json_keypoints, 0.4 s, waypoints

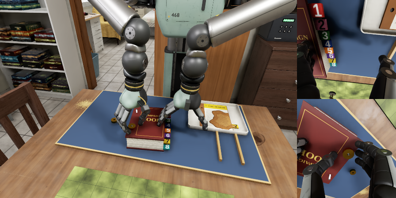R 546 -165 90, 6 -6 -100, 66 -74 9, 40, tips 0 -30 145, 23 28 146, 0 28 147, -23 27 147. L 496 10 72, 1 -6 -100, 3 100 -6, 126, tips 0 85 139, 23 -83 142, 0 -83 141, -23 -83 141. Base. Camera 1013 -24 506, -83 -15 -54, -17 99 -1
{"right": {"points": [538.3, -157.5, 209.2, 525.9, -142.3, 87.0, 565.9, -187.3, 92.3], "thumb": [0.0, -30.3, 145.0], "index": [23.0, 27.5, 146.5], "middle": [0.0, 27.9, 147.0], "ring": [-23.0, 27.2, 146.7]}, "left": {"points": [495.4, 17.4, 192.1, 498.1, 82.6, 67.7, 494.1, -63.2, 77.1], "thumb": [0.0, 84.6, 139.3], "index": [23.0, -83.3, 141.6], "middle": [0.0, -83.1, 141.2], "ring": [-23.0, -83.1, 141.3]}, "base": [0.0, 0.0, 0.000]}

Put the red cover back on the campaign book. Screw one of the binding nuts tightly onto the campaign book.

{"right": {"points": [538.3, -159.1, 206.3, 531.8, -150.7, 84.9, 560.0, -182.9, 88.7], "thumb": [0.0, -16.2, 145.1], "index": [23.0, 17.9, 146.5], "middle": [0.0, 25.0, 146.6], "ring": [-23.0, 17.5, 146.7]}, "left": {"points": [493.4, 11.9, 180.8, 495.9, 85.6, 61.2, 491.5, -60.5, 60.4], "thumb": [0.0, 84.1, 140.2], "index": [23.0, -71.6, 147.2], "middle": [0.0, -78.1, 144.1], "ring": [-23.0, -78.4, 143.2]}, "base": [0.0, -0.1, 0.000]}
